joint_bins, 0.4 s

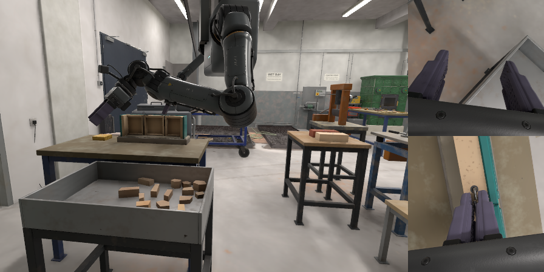R joints 47 111 -90 111 -20 -6 -76, 304 -635 997, 44 -12 -89, -27 -96 0, 8. L joints 0 38 -23 128 24 -82 -146, 492 305 1056, 67 25 -70, 35 -94 0, 68. Torso joints 539. Base. Camera 250 1068 1141, -14 -97 -18, -99 14 1

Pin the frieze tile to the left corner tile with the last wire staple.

128 130 131 130 125 129 129 38 128 128 128 128 128 128 128 185 128 128 128 128
